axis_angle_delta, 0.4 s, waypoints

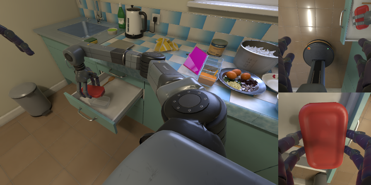R 682 -388 173, -8 -3 -100, -29 96 0, 91, tips 22 -56 176, 22 54 176, -22 54 176, -22 -56 176. L 609 -98 568, 0 0 -100, 0 -100 0, 151, tips 22 88 176, 22 -88 176, -22 -88 176, -22 88 176. Camera 94 -69 747, 38 -59 -71, -84 -54 0

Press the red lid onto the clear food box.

right position: -0.1 -0.9 -4.2; rotation: 0.10 -0.99 -0.07 0.4; gripper: 7.6; thumb: 0.0 2.4 -0.3; index: 0.0 -3.8 -0.7; middle: 0.0 -3.5 -0.6; ring: 0.0 3.8 -0.6
left position: 0.0 0.0 0.0
